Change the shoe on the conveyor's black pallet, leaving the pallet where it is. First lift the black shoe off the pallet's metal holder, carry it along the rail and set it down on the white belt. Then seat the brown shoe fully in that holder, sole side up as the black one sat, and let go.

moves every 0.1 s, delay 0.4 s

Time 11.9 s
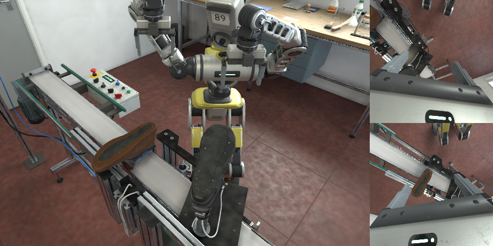C540 R473599466500600500600500502110e453578525 L547609432500600500600500502110e599588470

hold
R500498500 L500498500
R500493500e500493500 L500493500e500493500
R500487500e500486500 L500487500e501486500
R500481500e500480500 L500480500e500480500
R500476500e501478499 L500475500e497478501
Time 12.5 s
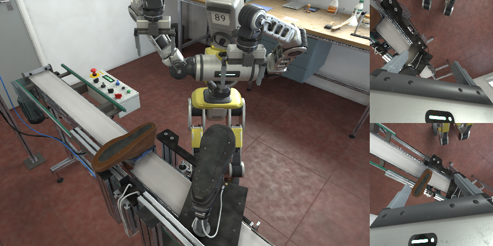C540 R473599466500600500600500502110e453578525 L547609432500600500600500502110e599588470

R500474500e502477499 L500474500e496477501
R500476500e501478499 L500477500e498479500
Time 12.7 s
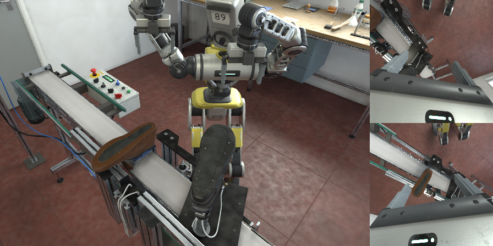C540 R473597465500600500600500502110e453577525 L547607432500600500600500502110e599587470

R500477500e501478500 L500478500e499478501
R500478500e500479500 L500478500e499478501
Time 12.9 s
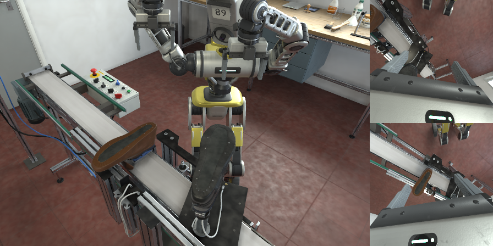C540 R473592465500600500600500502110e453573525 L547602432500600500600500502110e599583470

R500479500e500479500 L500479500e500478501
R500479500e500479500 L500479500e500479500
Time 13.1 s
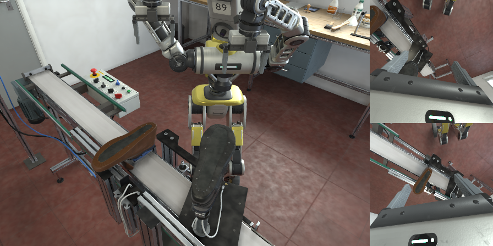C540 R473586466500600500600500502110e454568525 L547597432500600500600500502110e598578470

R500480500e499479500 L500480500e501480499
R500481500e499480500 L500481500e501480498
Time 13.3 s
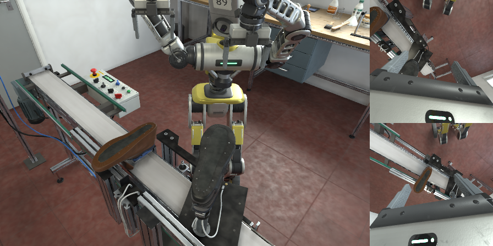C540 R473582465500600500600500502110e454564525 L547592432500600500600500502110e597573470

R500481500e499480500 L500480500e501480499
R500479500e500479500 L500479500e500479500
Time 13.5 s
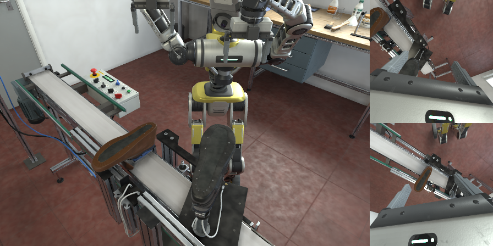C540 R473577466500600500600500502110e454559525 L547587432500600500600500502110e597568471

R500478500e500479500 L500479500e500479500
R500481500e499480501 L500482500e502480499
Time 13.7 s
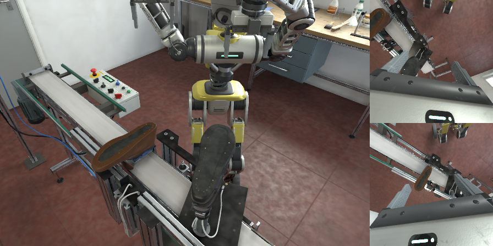C540 R473573466500600500600500502110e454555525 L547583432500600500600500502110e597564471

R500487500e497482502 L500487500e505482498
R500494500e498490502 L500494500e504489498
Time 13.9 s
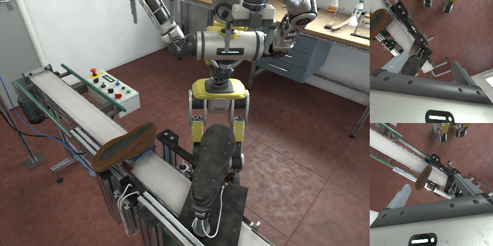C540 R473569465500600500600500502110e454550525 L547579432500600500600500502110e598560470

hold
hold
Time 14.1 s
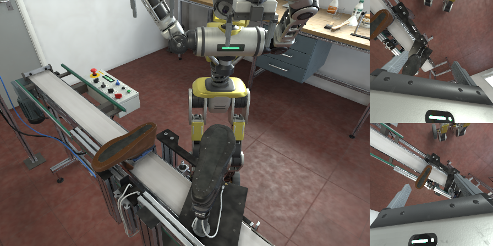C540 R473564466500600500600500502110e454546525 L547574432500600500600500502110e598555470

hold
hold
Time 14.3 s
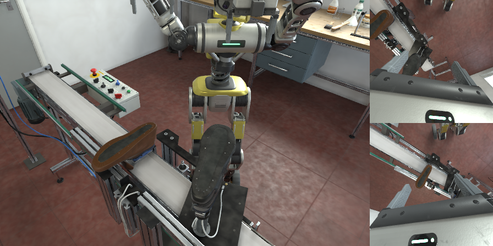C540 R474562465500600500600500502110e453542525 L547572432500600500600500502110e599551470

L507496505
L515494510
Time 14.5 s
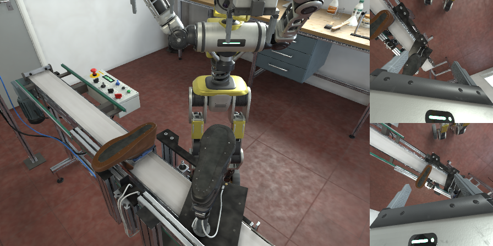C540 R473562466500600500600500502110e453541526 L547572432500600500600500502110e599550470

L527492517
L534493523
L537497526e546495513
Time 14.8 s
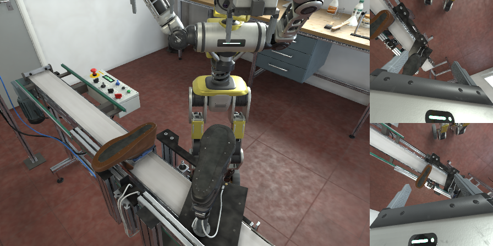C540 R474562466500600500600500502110e453541525 L547572432500600500600500502110e599550470

L535502525e543498514
L527506519e534502510
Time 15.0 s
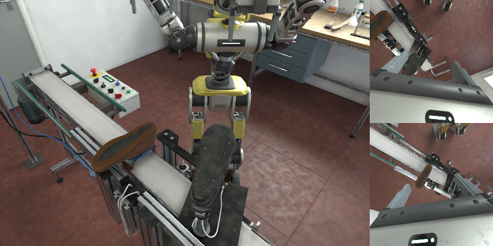C540 R473562465500600500600500502110e453541525 L550571434500600500600500502110e603549470

L518507511e522503505
L508505505
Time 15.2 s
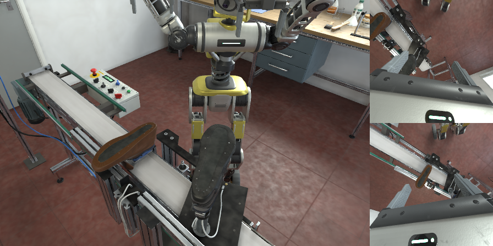C540 R473562465500600500600500502110e453541525 L557569439500600500600500502110e612548472

hold
hold
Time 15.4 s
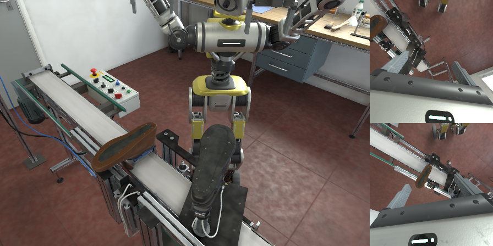C540 R474562466500600500600500502110e453541525 L565570444500600499600500502110e621548475

hold
hold
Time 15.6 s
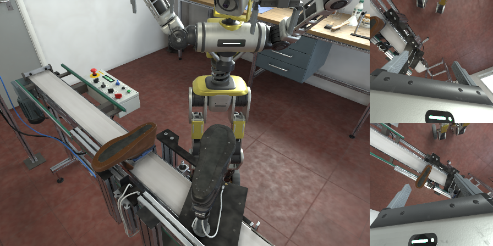C540 R474561466500600500600500502110e453541525 L569571447500600500600500502110e626548477

hold
R499501500499501498500
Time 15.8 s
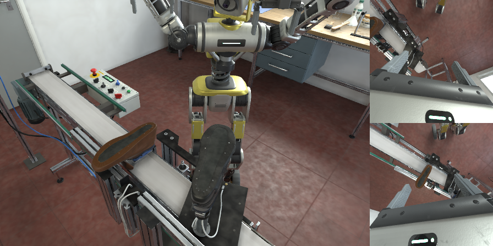C540 R474562466500600500600500502110e453541525 L569572448500600500600500502110e627549477

R498501499498503496500
R496502499497504493500 L500500500
R495502498496505491500
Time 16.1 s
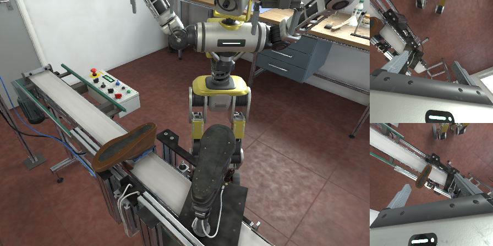C540 R474562465500600500600500502110e453541525 L569572448500600500600500502110e627549477

R495503497496506489500e489510508
R495503496495507487500e488511509
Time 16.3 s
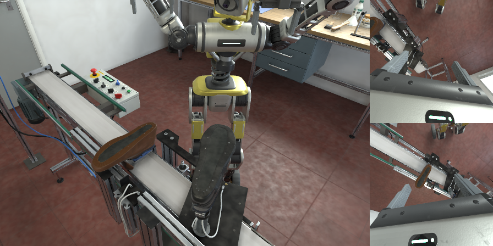C540 R473562465502600499600498501110e453541526 L569572448500600500600500502110e627549477

R494504496494508485500e484515510
R494504495494509482500e480519510
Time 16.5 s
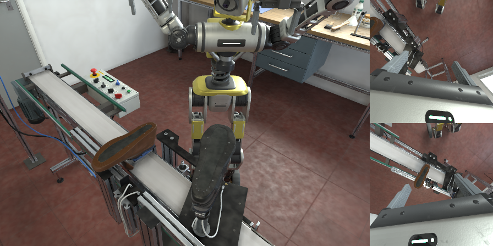C540 R472562465507600497600492498110e451543527 L569572448500600500600500502110e627549477

R494503493495510479500e479522509
R495502491495511476500e478525507
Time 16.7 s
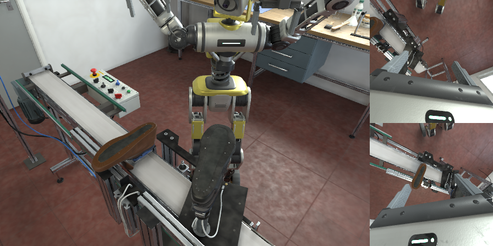C540 R471563464516599493598484493110e448545528 L569572448500600500600500502110e627549477

R496502490496511474500e477529507
R497501489497511472500e477531505
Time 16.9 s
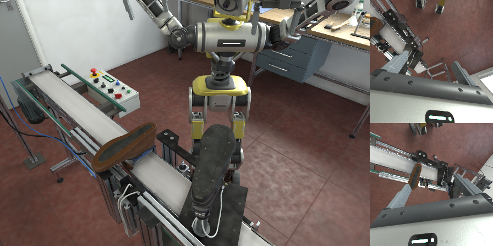C540 R470564463527596487595472488110e445548530 L569572448500600500600500502110e627549477

R498499487498510470500e477534502
R500497484500509468500
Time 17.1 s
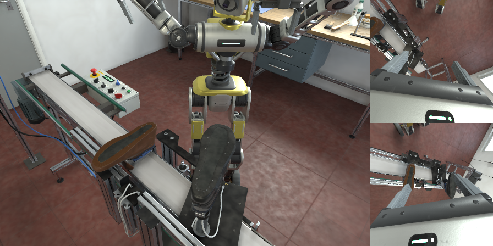C540 R469564462541589482588456483110e440553532 L569572448500600500600500502110e627549477

R502495482502508466500
R503493481504507464500
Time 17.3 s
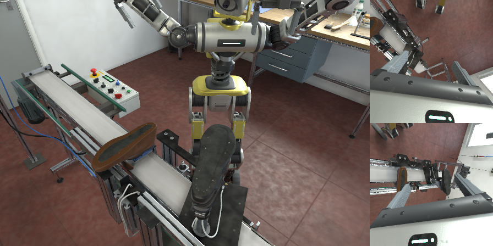C540 R468565460556579475576439477110e435559533 L569572448500600500600500502110e627549477

R505490479507504463500e483542485
R508488477510501462500e485542477
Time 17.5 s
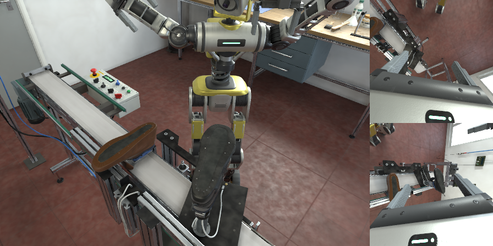C540 R468564457570564470558423473110e431566534 L569572448500600500600500502110e627549477

R511486475513499461500e488542473
R516485474515495462500e492538468
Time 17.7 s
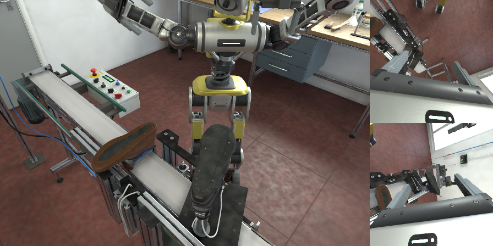C540 R469563453583545467535412468110e426574533 L569572448500600500600500502110e627549477

R521484473518492464500
R527483471522488466500e501532457 Le500500500
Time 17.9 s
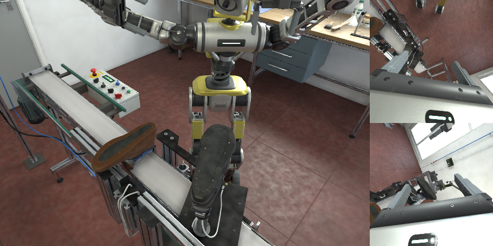C540 R470561448592523467509408462110e422583530 L569572448500600500600500502110e627549477

R534481471524485468500e505527451
R545479472527481470500e510519447
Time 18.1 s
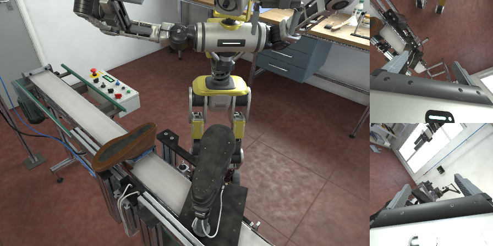C540 R472558443595499470484414452110e420592524 L569572448500600500600500502110e627549477

R551481469529481474500e515511446
R541477457527490476500e518504450
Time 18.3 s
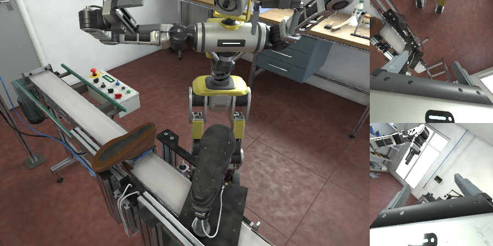C540 R477554437594478475467428439110e419599516 L569572448500600500600500502110e627549477

R518476439523504478500e519502457
R497481425522515481500e518498465
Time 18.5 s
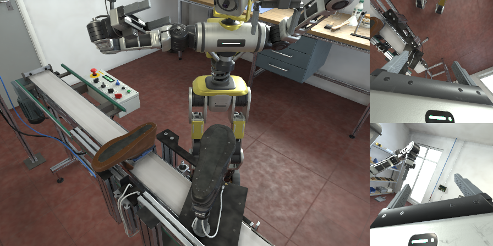C540 R485550431590461481462449423110e420605506 L569572448500600500600500502110e627549477

R488491420522520484500e518495469
R489500421523521488500e518492472
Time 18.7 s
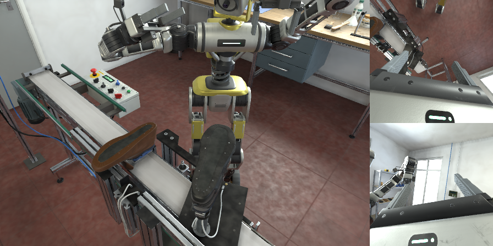C540 R496546424585449483466474410110e423608494 L569572448500600500600500502110e627549477

R493509425525521491500e519492473
R497517431526519494500
